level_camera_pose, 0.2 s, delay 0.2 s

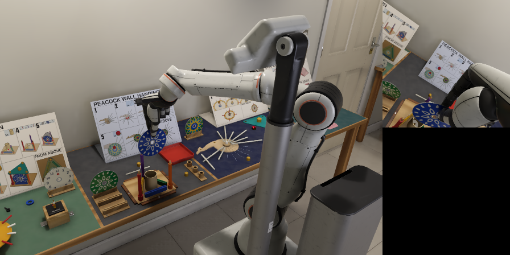R -130 602 1062, -5 100 8, -45 -9 89, 0, tips 21 59 176, 23 76 178, 9 64 89, -14 61 79, -31 60 72. Base. Camera 923, 1 48 88, 100 -2 0
R468650515495600508455491589000t500500500i500500500m500500500r500500500l500500500 B500500500

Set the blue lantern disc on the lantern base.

R471673516496600508456491589000t501509497i502491496l501499501
